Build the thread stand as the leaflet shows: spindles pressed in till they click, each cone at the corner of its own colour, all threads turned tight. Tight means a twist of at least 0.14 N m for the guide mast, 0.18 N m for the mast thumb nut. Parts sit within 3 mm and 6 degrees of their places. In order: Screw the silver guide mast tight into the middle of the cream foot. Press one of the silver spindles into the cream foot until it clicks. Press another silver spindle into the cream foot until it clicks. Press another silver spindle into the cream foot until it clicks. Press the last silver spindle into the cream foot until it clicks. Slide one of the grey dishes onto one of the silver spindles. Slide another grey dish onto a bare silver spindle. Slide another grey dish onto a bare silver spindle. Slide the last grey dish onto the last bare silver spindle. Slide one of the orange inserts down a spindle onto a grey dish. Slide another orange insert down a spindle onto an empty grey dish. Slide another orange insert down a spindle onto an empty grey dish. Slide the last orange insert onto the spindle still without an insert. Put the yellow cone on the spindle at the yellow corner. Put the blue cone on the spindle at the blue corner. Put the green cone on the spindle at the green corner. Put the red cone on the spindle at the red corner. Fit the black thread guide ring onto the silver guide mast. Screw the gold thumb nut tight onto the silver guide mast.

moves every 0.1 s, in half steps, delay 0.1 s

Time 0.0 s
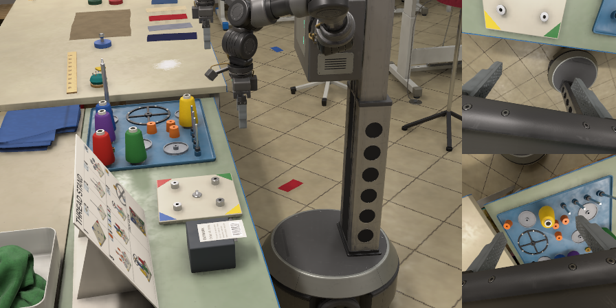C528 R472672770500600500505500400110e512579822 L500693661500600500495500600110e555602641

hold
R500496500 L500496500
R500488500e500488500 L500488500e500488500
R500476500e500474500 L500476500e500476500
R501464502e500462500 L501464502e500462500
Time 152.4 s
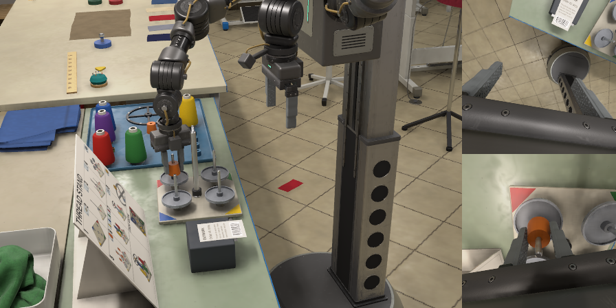C528 R449731655500600500592500540034e466633706 L521648565500600500470500595110e579557560

R500502500500500500500
hold
hold
hold
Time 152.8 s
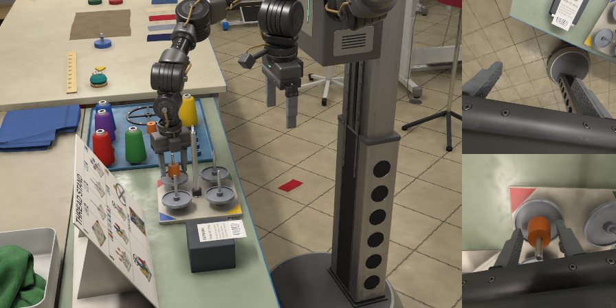C528 R449732655500600500592500539053e466634705 L521648565500600500470500595110e579557560

hold
hold
R501474502
R501446502
R498418501e470438516
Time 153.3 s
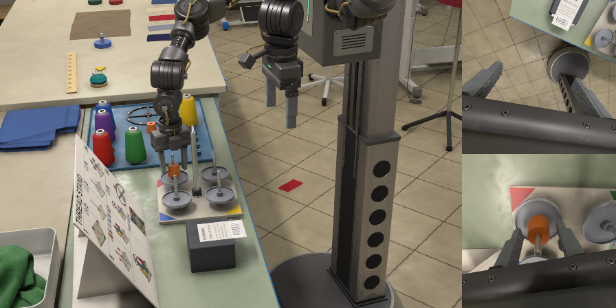C528 R449729655500600500592500539053e465633706 L521648565500600500470500595110e579557560

R500402500
R500390500
R502388499e481414513
R501392502e489400509 Le500500500
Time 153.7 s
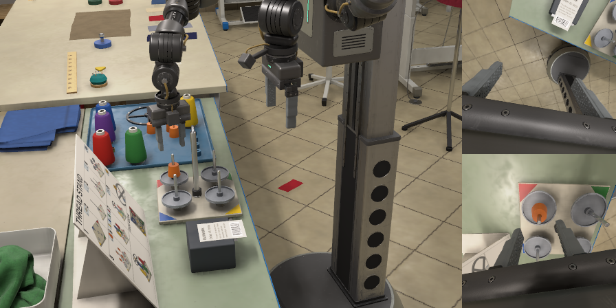C528 R449708655500600500592500539053e459619710 L521648565500600500470500595110e579557560

R501392502e495398509
R500396500e502408505
R503414501e508422503
R500430500
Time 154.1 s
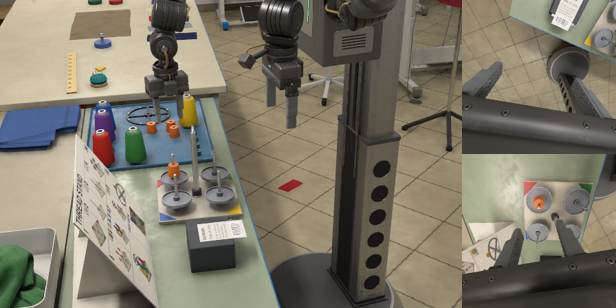C528 R450687655500600500592500539053e458600712 L521648565500600500470500595110e579557560

R498452501
R498476501
hold
hold
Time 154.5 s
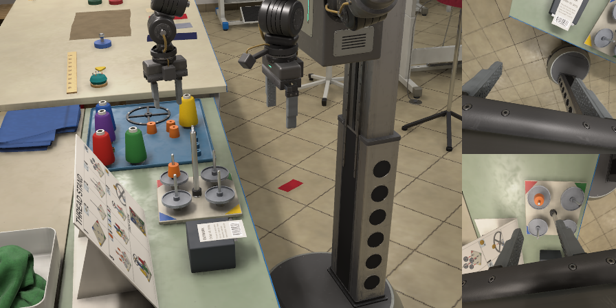C528 R449678655500600500592500539053e459591712 L521648565500600500470500595110e579557560

hold
R503500501 B500500501
B500500510
B500500527
R501500497 L504500498 B500500545
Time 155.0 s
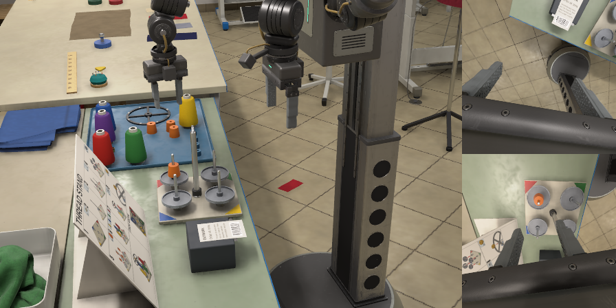C528 R450679654500600500592500540053e459591712 L522648565500600500469500595110e580557560

B500500558
R506498493 B500500564
L505500498 B500500561
R501500502 B500500551
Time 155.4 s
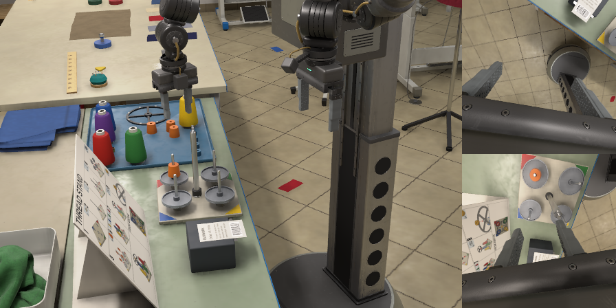C528 R459679635500600500585500553053e460591694 L544648558500600500455500590110e603557562

B500500535
R494500507 L492498506 B500500516
R493500505 L491498504
hold
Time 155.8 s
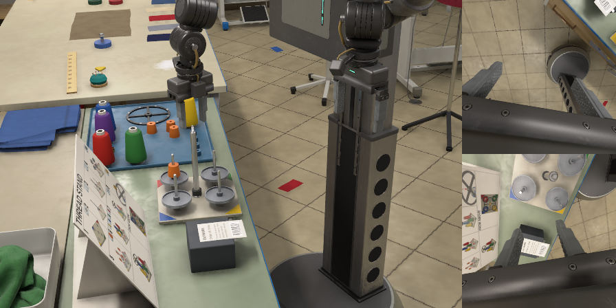C528 R468679623500600500578500562053e462591682 L561648556500600500446500584110e619557566

hold
hold
hold
hold
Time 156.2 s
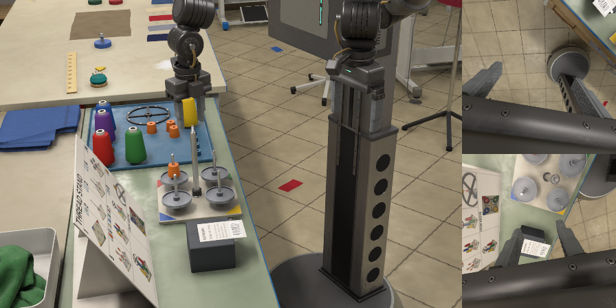C528 R467679624500600500578500562053e462591682 L560648556500600500446500584110e618557566

R499500503
hold
hold
hold
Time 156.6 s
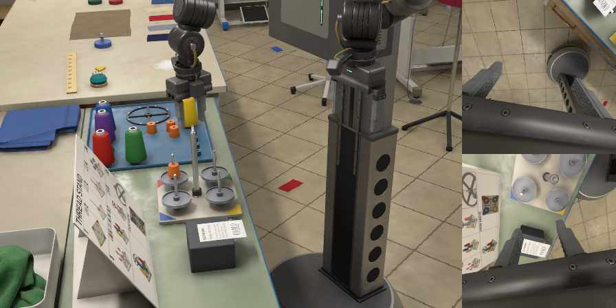C528 R467679624500600500578500562053e462591682 L560648556500600500446500584110e618557566

R498508525500502500500
R492516552500504500500
R485528581500506500500
R479534597500506500500e434512573
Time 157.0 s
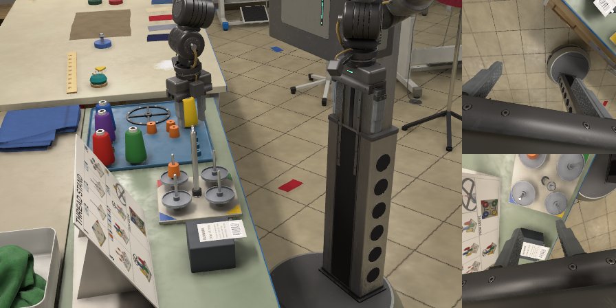C528 R467680629500600500579500561053e457591686 L560648556500600500446500584110e618557566

R479538606500506500500e440500577
R482540604500508500500e446502576
R483542601500510500500e449514577
R483544599502510499500e451520578
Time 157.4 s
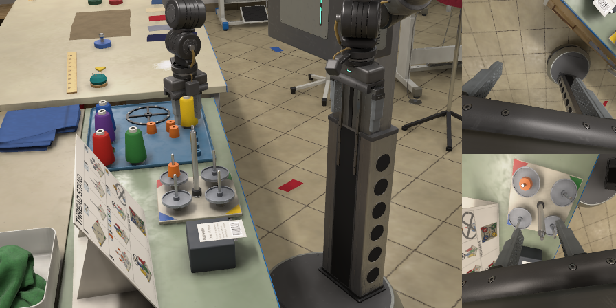C528 R463688649499600500582501557053e445593701 L560648557500600500446500584110e618557566

R479546601501510497500e458530578
R476548600502510499500e459542581
R476548600500510500500
R476548600500510500500
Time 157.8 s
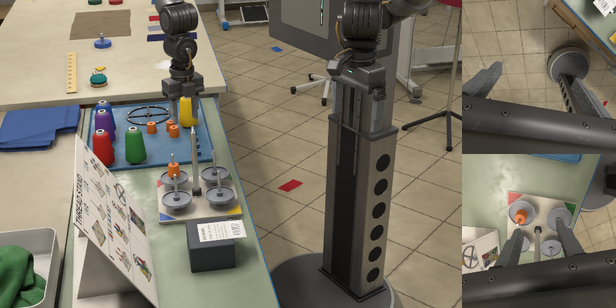C528 R459696667500600500586500552053e435599718 L560648556500600500446500584110e618557566

R477546597500510500500
R477546597500510500500
R478546599500510500500
R478546599500510500500e491526594
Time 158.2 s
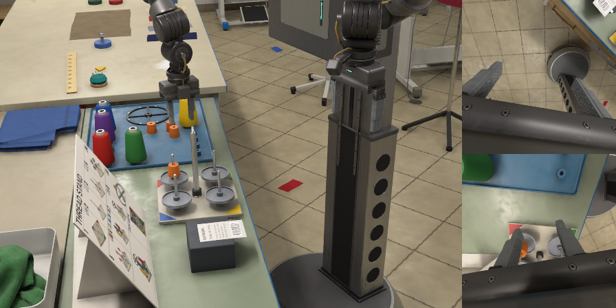C528 R454707690500600500590500545053e430607737 L560648556500600500446500584110e618557566

R476546600502510499500
R478546599500508500500
R478546599500508500500
R479544601500510500500
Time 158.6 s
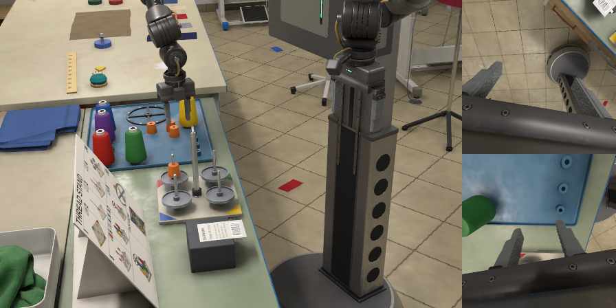C528 R449717710500600500592500538053e429613757 L560648556500600500446500584110e618557566

R478544599500510500500
R477544597500508500500
R479542592500506500500e533532599
R481538585501506502500e535532589
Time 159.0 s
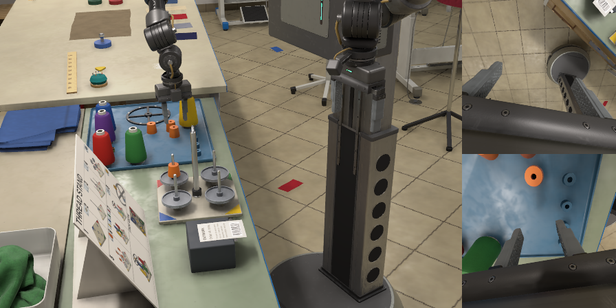C528 R445726730501600500595500533053e433619778 L560648556500600500446500584110e618557566

R487530565501506502500e527520560
R491520543
R496510521
hold
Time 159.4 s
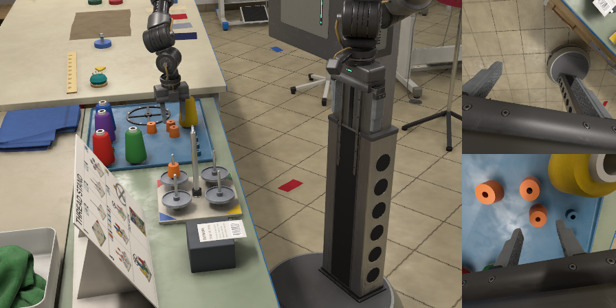C528 R442733745500600500596500529053e438623791 L560648557500600500446500584110e618557566

hold
R500500500
R498506501
R498532501
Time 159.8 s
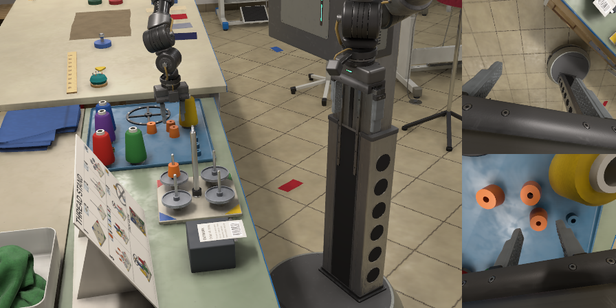C528 R441733745500600500596500529053e439623792 L560648556500600500446500584110e618557566

R499556498
R499556498
R499538498
R500522500
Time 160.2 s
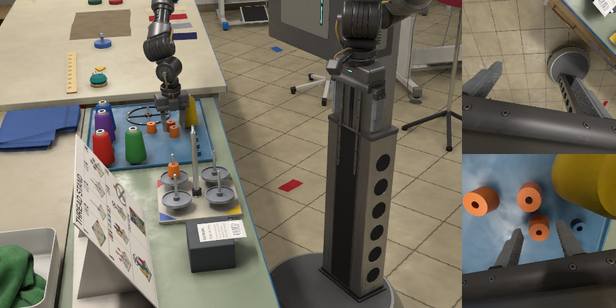C528 R441742745500600500596500529053e438629789 L560648556500600500446500584110e618557566

R500512500
R500504500
hold
R500500500500500500460
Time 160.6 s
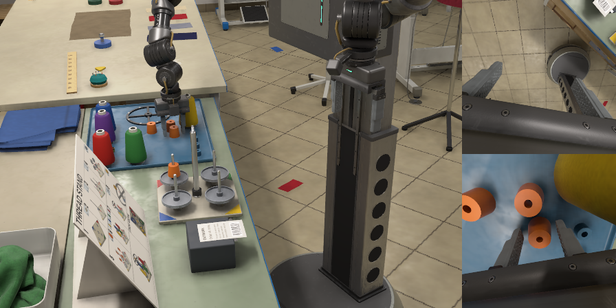C528 R441745745500600500596500529053e438631788 L560648556500600500446500584110e618557566

R500500500500500500460
R500500500500500500460
R500500500500500500460
R500500500500500500490
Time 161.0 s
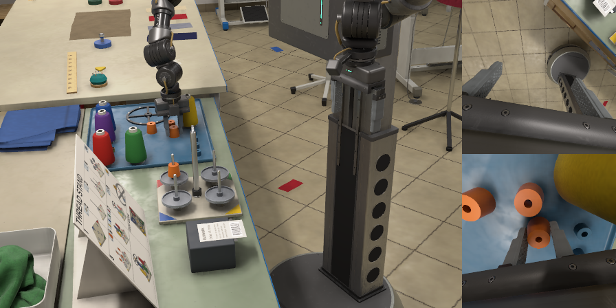C528 R441745745500600500596500529034e439631788 L560648556500600500446500584110e618557566

R502500499500500500490
R502496499500500500490
R503480492500502500500
R507462482500504500500
R517452455500506500500e484478474
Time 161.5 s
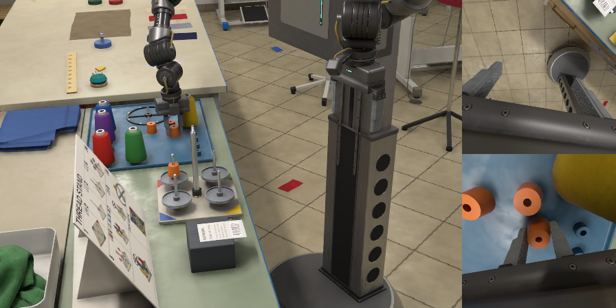C528 R441744745500600500596500529034e438630788 L560648556500600500446500584110e618557566

R528452429500508500500e476484445
R536454408500510500500e471490419
R539458400500514500500e472494407
R540460397499514498500e476494397
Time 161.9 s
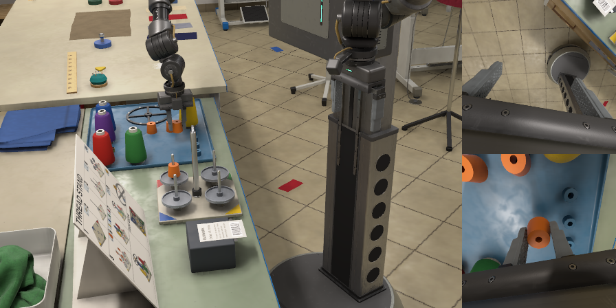C528 R446734732499600500597501523034e434627779 L560648557500600500446500584110e618557566

R544462396501514497500
R544464397502516499500
R544464397500516500500
R546464397500516500500
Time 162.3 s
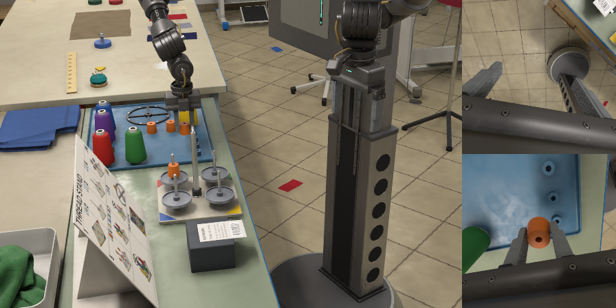C528 R455726711500600500599500513034e430625757 L560648556500600500446500584110e618557566

R546464397500516500500e508486383
R547464398500516500500e516482382
R547464398500516500500e522478386
R550462399500516500500e527466388
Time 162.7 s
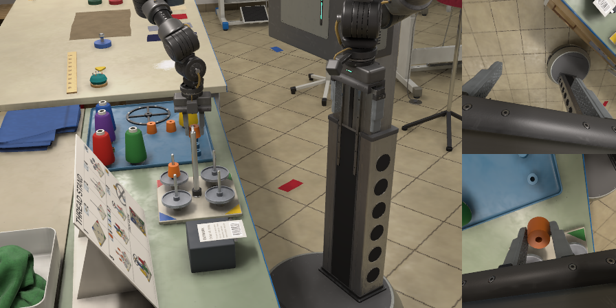C528 R464719689500600500600500501034e432623733 L560648556500600500446500584110e618557566

R551462401500516500500e534454389
R549462402500516500500e543460394
R550462399500516500500e546474406
R547466398497516499500e548480416
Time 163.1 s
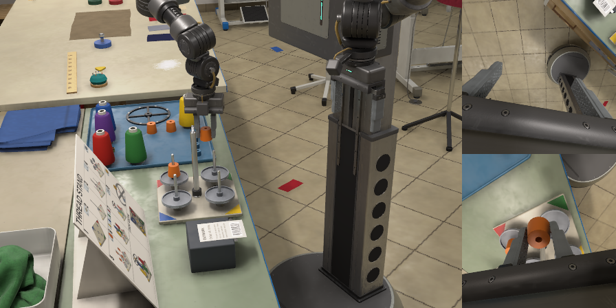C528 R473712671500600500600500491034e439615710 L560648556500600500446500584110e618557566

R541472399497514499500
R529484398500512500500
R519496400500512500500
R508512405498512501500
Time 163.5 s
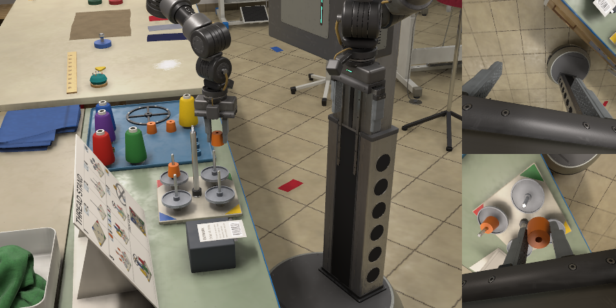C528 R483705648500600500598500479034e450612692 L560648556500600500446500584110e618557566

R498526416498510501500
R494536441498506501500
R493536468498504501500
R495524489
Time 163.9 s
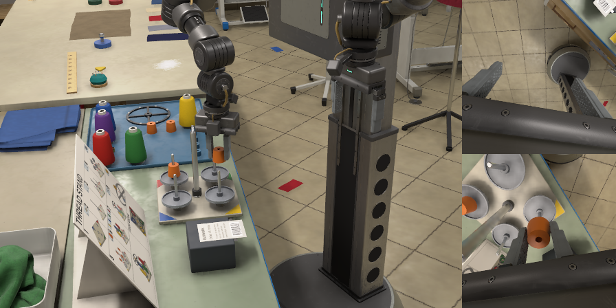C528 R484710631500600500596500472034e461616681 L560648556500600500446500584110e618557566

R497510499
hold
hold
R500504500
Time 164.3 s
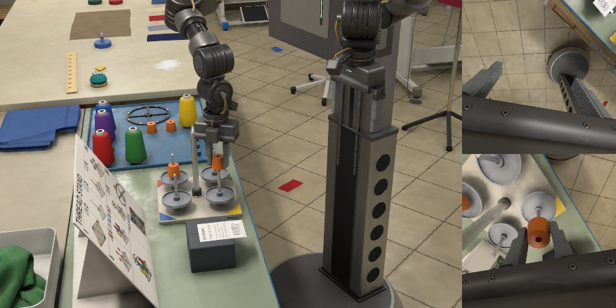C528 R483713629500600500596500472034e462619680 L560648556500600500446500584110e618557566

R500508500
R501514502
R499520503
R499536503
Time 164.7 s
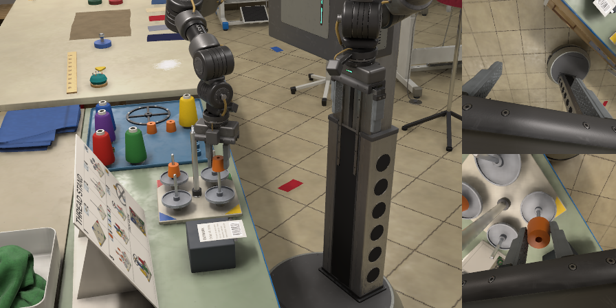C528 R483714629500600500596500472034e462620680 L560648556500600500446500584110e618557566

R500548500e514528492
R500556500
R500554500
R501548502
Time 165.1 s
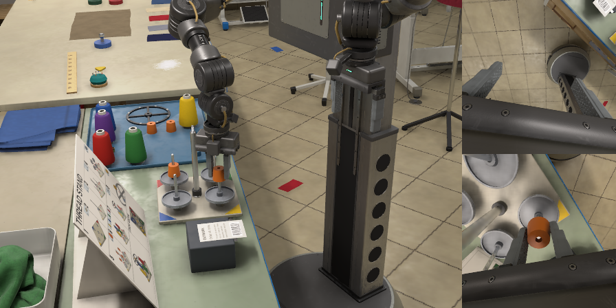C528 R483722629500600500596500472034e465625680 L560648556500600500446500584110e618557566

R500536500
R500522500
R500512500500500500518
hold
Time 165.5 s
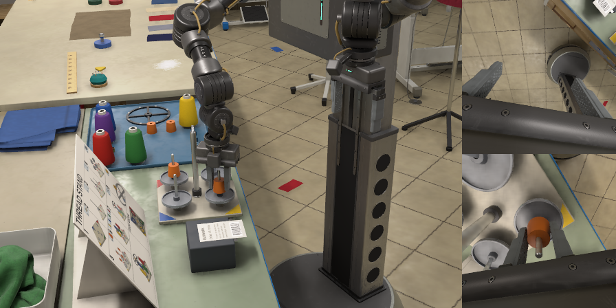C528 R483731629500600500596500472034e467631679 L560648556500600500446500584110e618557566

hold
hold
hold
hold
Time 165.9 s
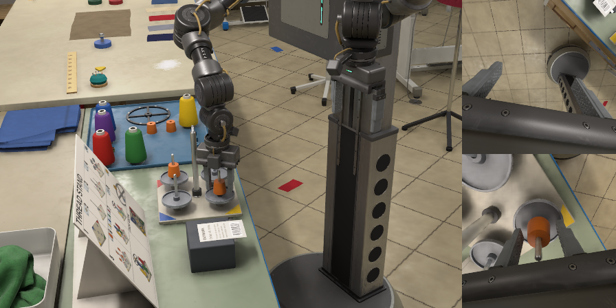C528 R483732629500600500596500472052e467632679 L560648556500600500446500584110e618557566

hold
hold
R501472502
R501444502
R498420501
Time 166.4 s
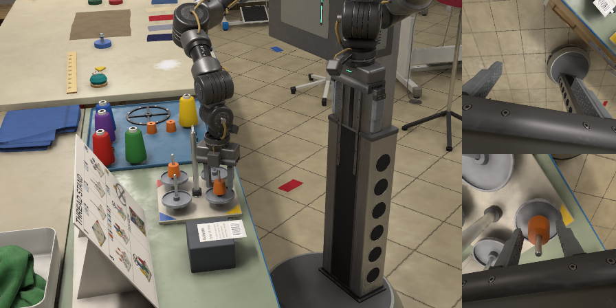C528 R483728629500600500596500472052e466630679 L560648556500600500446500584110e618557566

R500414504e476436506
R503414523500496500500e469436514
R508424547503490501500e464440527
R502438569502486499500
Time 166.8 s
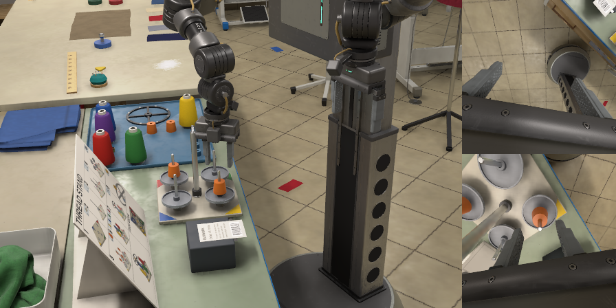C528 R484711632500600499596500473052e461618681 L560648556500600500446500584110e618557566

R494456581502484499500
R481478591500484500500e445468559
R470496596500484500500e448466565 Le502502504
R458512599502482499500e446480572
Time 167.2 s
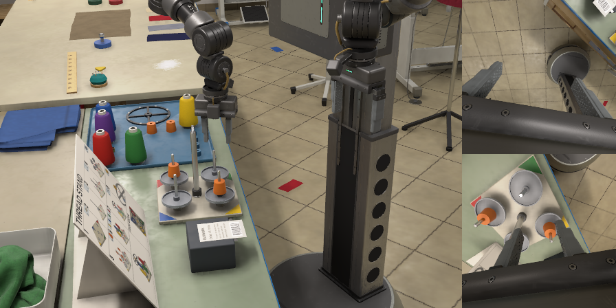C528 R482703649499600499599501484052e450610691 L560648556500600500446500584110e618557566

R452522600502478499500
R448530599502478499500
R444534597502478499500e451528598 Le502500499
R442536596502478499500e454526603
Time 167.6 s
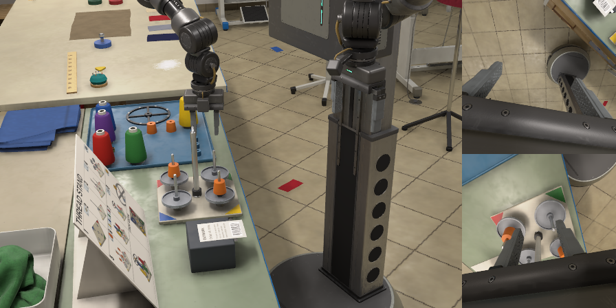C528 R472708669499600500600501499052e440609707 L560648556500600500446500584110e618557566

R443534593500476500500
R443532593500476500500
R444530592500478500500
R443530595500478500500
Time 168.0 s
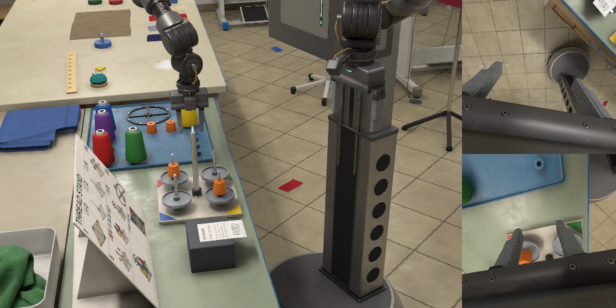C528 R460715688500600500599500516052e432613729 L560648556500600500446500584110e618557566

R442528596500476500500e488502606
R442526596500476500500
R442524596500478500500
R444522597500478500500
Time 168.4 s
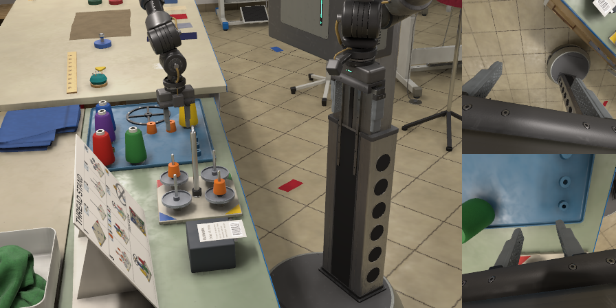C528 R448721708500600500595500532052e429615751 L560648556500600500446500584110e618557566

R443522595501478502500e514512605
R443522595501478502500e521522609
R442520596500480500500
R442520597500480500500
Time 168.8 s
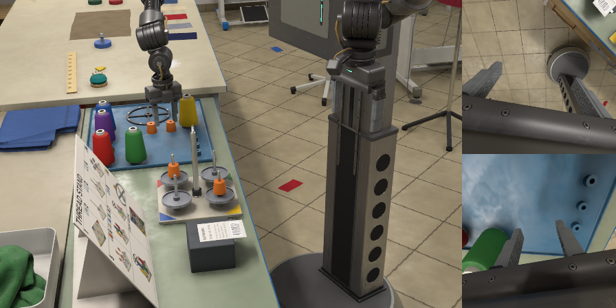C528 R436725727500600500589500546052e431618773 L560648556500600500446500584110e618557566

R442522597500480500500
R448522591501482502500e528508569
R452522580501486502500e526514554
R464522562500490500500e518510536
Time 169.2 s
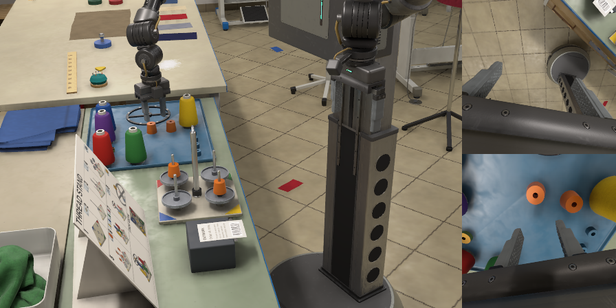C528 R425730747500600500582500558052e437619790 L560648556500600500446500584110e618557566

R475518542500494500500
R487512521501496502500
hold
hold
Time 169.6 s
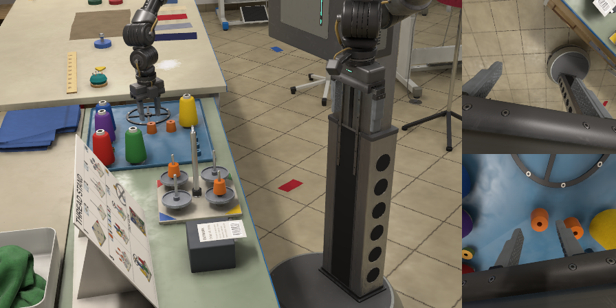C528 R420733754500600500579500561052e439621795 L560648557500600500446500584110e618557566

hold
R502530499
R500558500
R501560502
